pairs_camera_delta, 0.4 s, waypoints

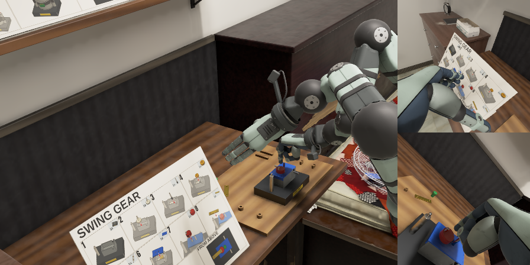R 248 84 1438, -26 77 58, -72 -56 42, 0, tips 18 37 68, 15 39 104, 5 37 63, -8 34 56. L 98 22 1102, -33 30 90, 71 -55 44, 81, tips 13 10 103, 18 -89 104, 3 -89 105, -11 -90 102. Base. Camera 882, -7 -88 -47

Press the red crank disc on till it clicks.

R: position x=+0 y=+0 z=+2 rotation rx=-1.2 ry=-20.6 rz=-11.1 thumb thumb_x=+1 thumb_y=+0 thumb_z=+0 index index_x=+0 index_y=+0 index_z=+0 middle middle_x=+0 middle_y=+0 middle_z=+0 ring ring_x=+0 ring_y=+0 ring_z=+0 | L: position x=+0 y=+0 z=+0 rotation rx=-0.1 ry=+0.0 rz=+0.0 | base forward=+0 left=+0 turn_left=+0.0
